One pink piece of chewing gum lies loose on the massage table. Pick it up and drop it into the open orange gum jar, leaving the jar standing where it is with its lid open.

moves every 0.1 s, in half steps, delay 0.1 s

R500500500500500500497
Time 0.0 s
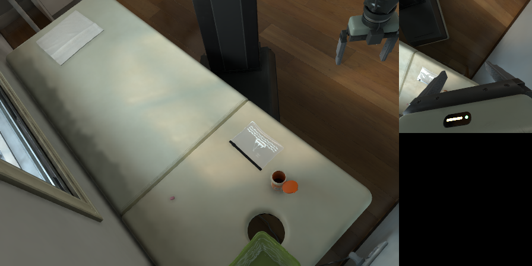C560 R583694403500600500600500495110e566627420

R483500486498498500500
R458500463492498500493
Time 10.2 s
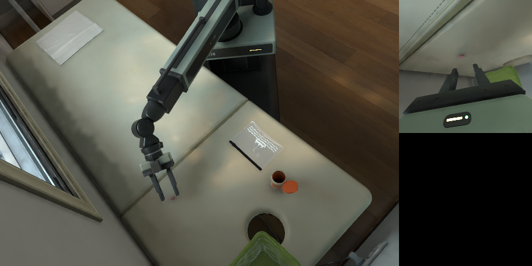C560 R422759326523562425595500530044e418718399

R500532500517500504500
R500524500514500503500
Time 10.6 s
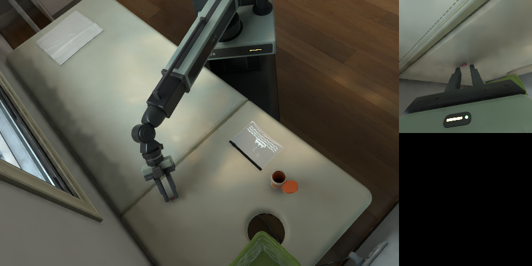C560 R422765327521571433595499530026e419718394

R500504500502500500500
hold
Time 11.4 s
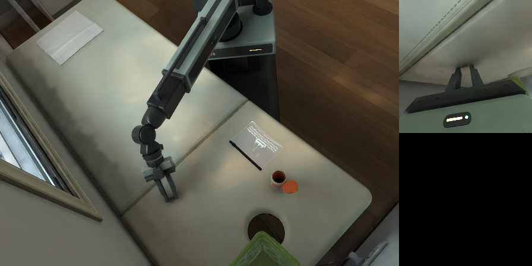C560 R422766327521573434595500530022e419718393

hold
R500500500500500500497
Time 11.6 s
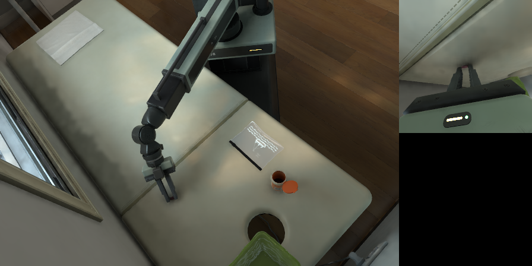C560 R422766327521572434595500530019e419718393

hold
hold
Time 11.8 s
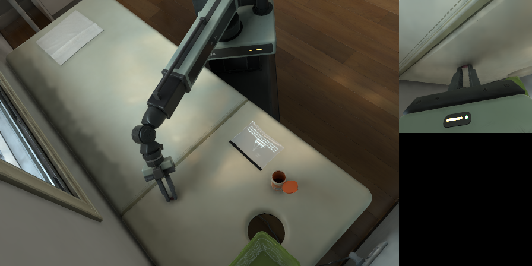C560 R422766327521572434595500530017e419718393

R500500500500500500497
hold
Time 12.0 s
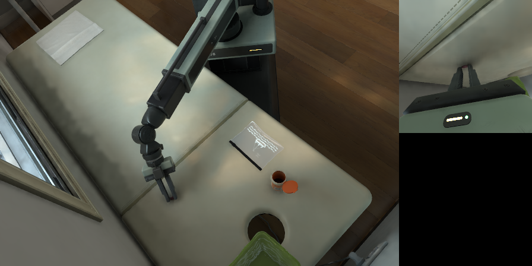C560 R422766327521572434595500530016e419718393

hold
R500496500
R500484500e502484500
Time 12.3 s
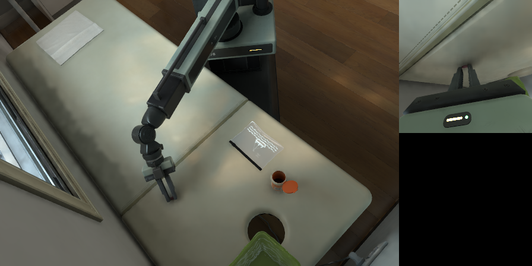C560 R422766327521572434595500530016e419718393

R500466500e502468500
R500452500e501458502
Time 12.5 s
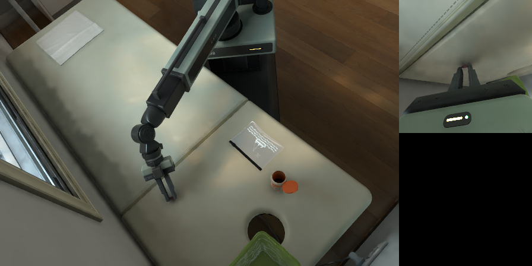C560 R422764327521572434595500530016e419716393

R500444500e501456506
R500444500e501458506
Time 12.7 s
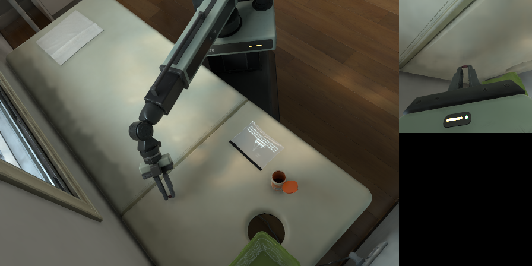C560 R422758327521572434595500530016e419711393

R500448500e499456504
R500456500e500458498
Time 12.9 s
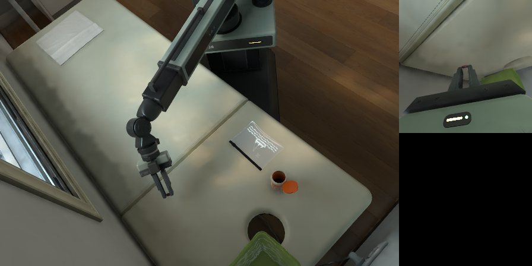C560 R422753327521571433595500530016e419706394

R500470500e501464494
hold
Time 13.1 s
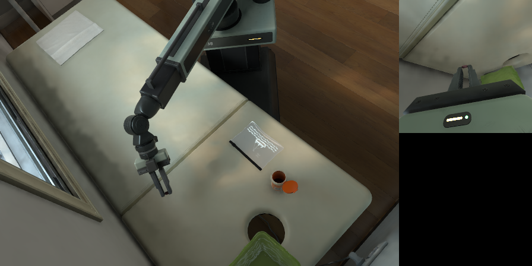C560 R422748327521572434595500530016e419701393

hold
hold
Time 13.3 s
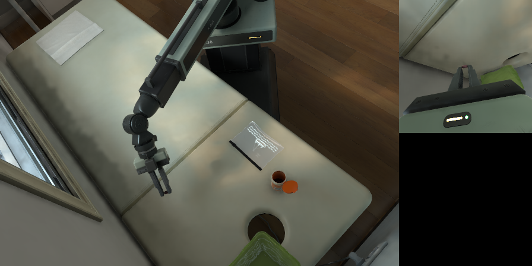C560 R422748327521572434595500530016e419699393

hold
R533496502498500500500
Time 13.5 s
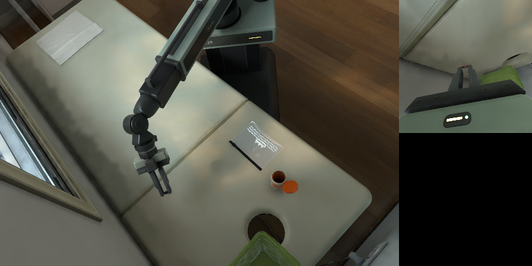C560 R422748327521572434595500530016e419699393

R565492503496498499500
R587488507494496499500
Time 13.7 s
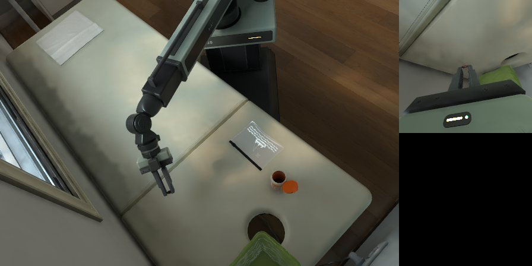C560 R427747327521572433595500530016e422699393

R595488509495496497500
R599488508495496497500
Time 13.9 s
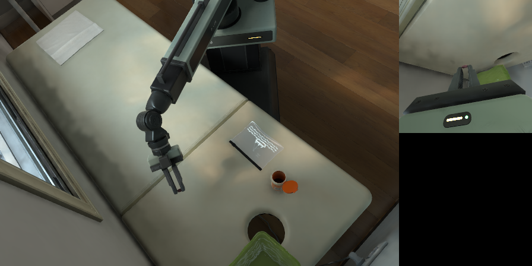C560 R437746328523570432595500532016e429699395

R601488506494496499500
R599490508494496499500
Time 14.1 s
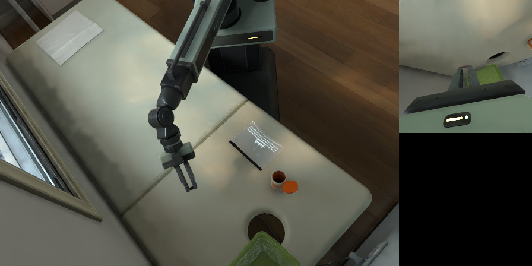C560 R448745329524568431594500533016e438699398

R599490508495494497500
R601490508497494497500
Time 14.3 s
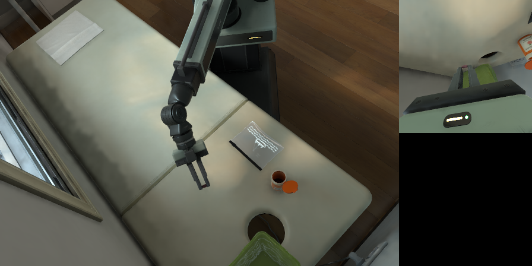C560 R459744330525567430594500534016e447699400

R601492506497494497500
R601492506
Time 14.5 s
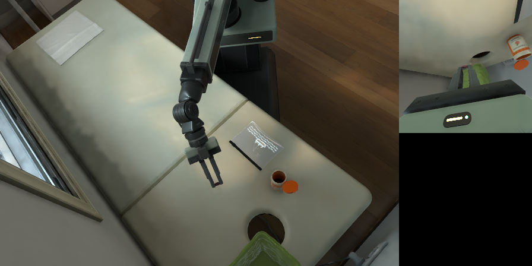C560 R470743331527566430593500536016e455699401

R599494506496496499500
R600494502496494499500
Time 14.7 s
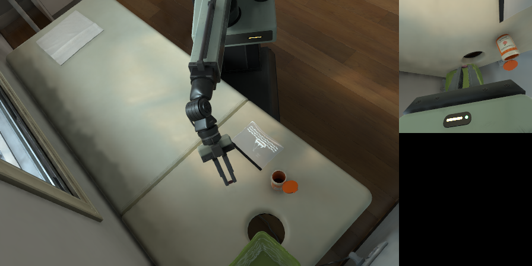C560 R482742331528565429593500537016e464699403

R599496497499494498500
R599494497499496498500
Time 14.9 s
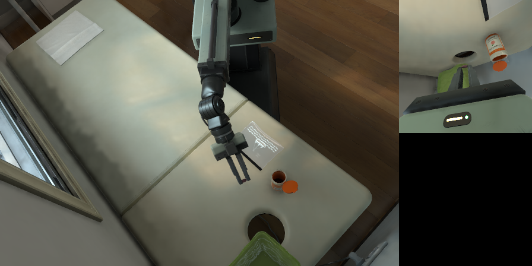C560 R493742331530564429592500539016e472699404

R598496503500496500500
R588502509502494500500
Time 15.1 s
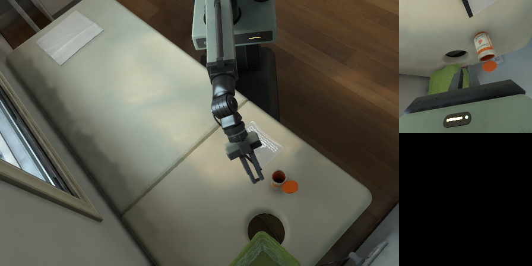C560 R504742331531564429592500540016e480699403

R573504512502496500500
R553506511502498500500
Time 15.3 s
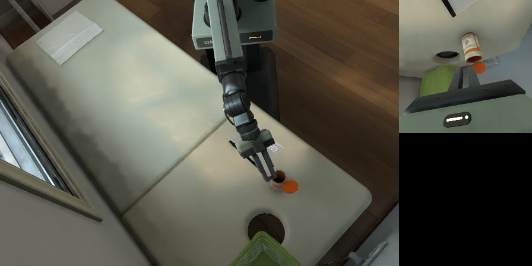C560 R513742332531565431591500541016e488699403

R538506511504498501500
R521506507
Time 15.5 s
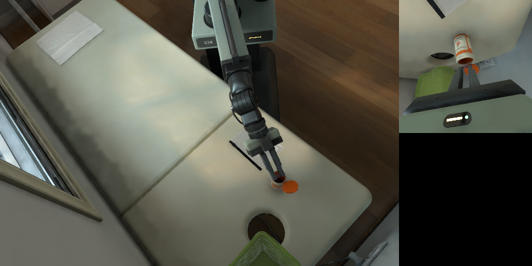C560 R518743334531566431591500542016e493699404

R506502501500498498500
hold
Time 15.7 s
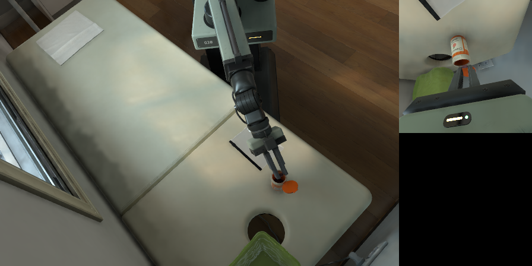C560 R520743334531566432591500542016e496699404

hold
R494500499
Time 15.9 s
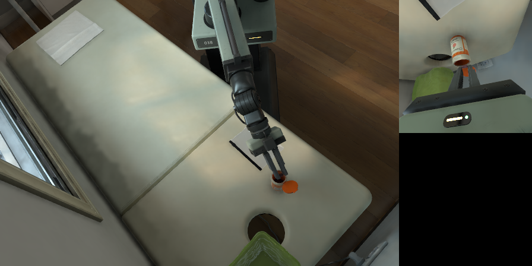C560 R520743334532566432590500543016e495699404

R488502499501500502515
hold
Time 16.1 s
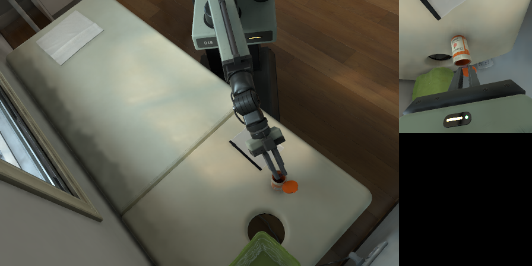C560 R519744334532566432590500543016e495699404

R498500500
hold
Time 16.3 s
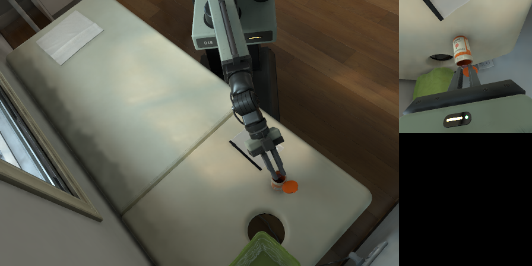C560 R519744334532566432590500543031e494699404

R499496498498500500500
R490480489491494496500
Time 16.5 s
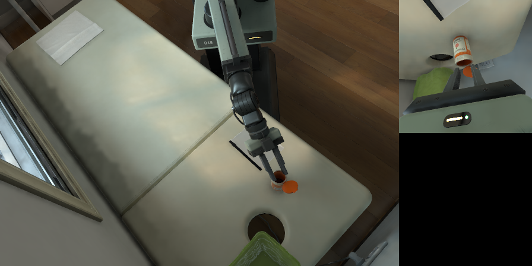C560 R518744334532566432590500543031e494699404

R478464480484488490540
R461456484480482489500
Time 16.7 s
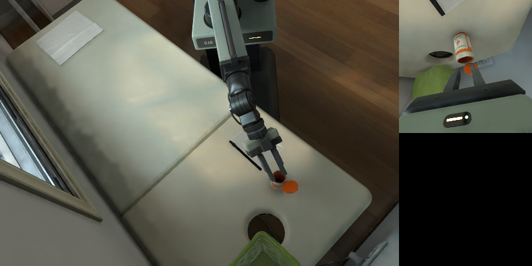C560 R517741332536562430589500546045e492699404

R448458496482478489540
R440464510486476490536
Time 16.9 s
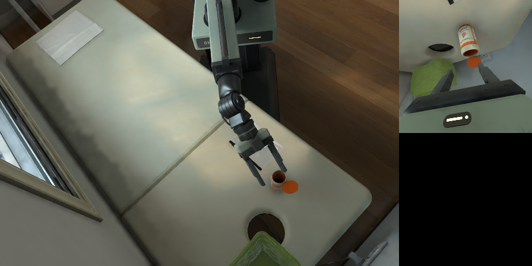C560 R514738331541557429586500550071e485699403

R436470519487476493510
R438478528491478494500
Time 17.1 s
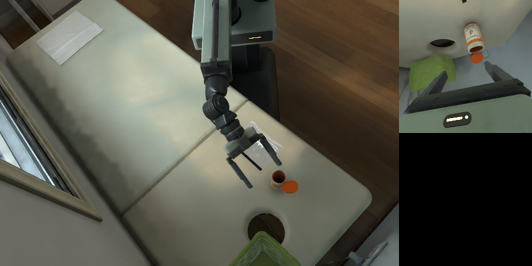C560 R505733332552550431580500560110e475699403

R447488530497482497500
R471494520498488500500
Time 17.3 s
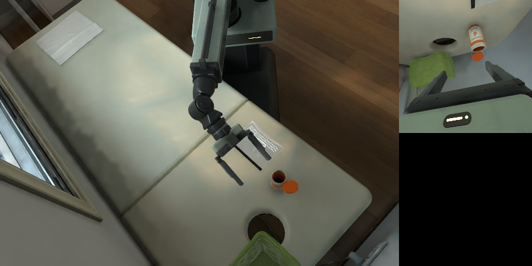C560 R498731336558547434575500566110e465699404

R492498506500496500500
hold
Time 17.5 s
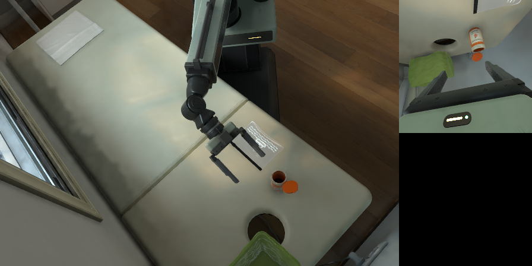C560 R496730337561546435573501569110e460699405

hold
hold
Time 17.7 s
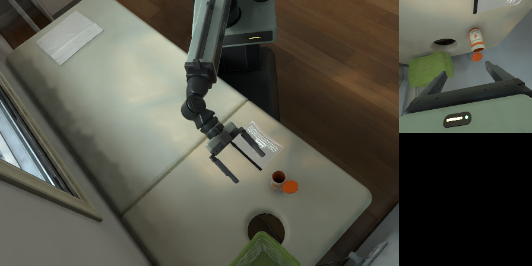C560 R496731337561547435573500569110e460699405

hold
hold
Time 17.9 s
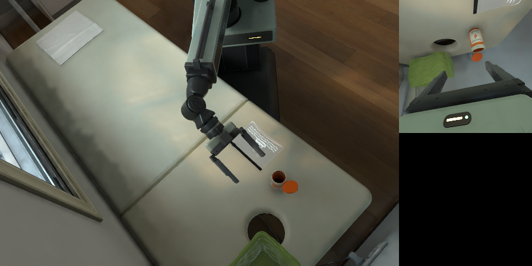C560 R496731337560547435573500569110e460699405

hold
hold
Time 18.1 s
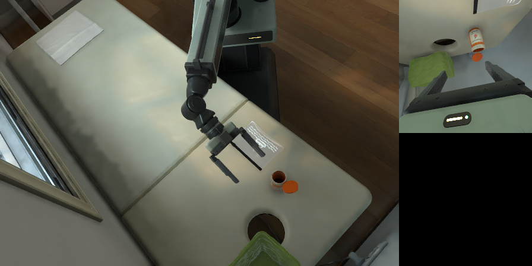C560 R496731337560547435573500568110e460699405

hold
hold
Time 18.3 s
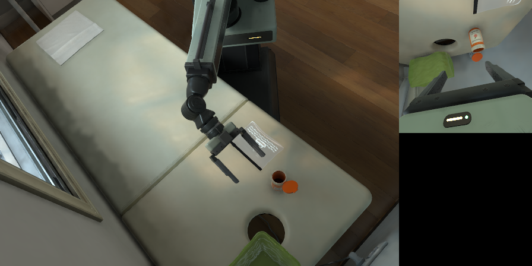C560 R496731337560547435573500568110e460699405

done
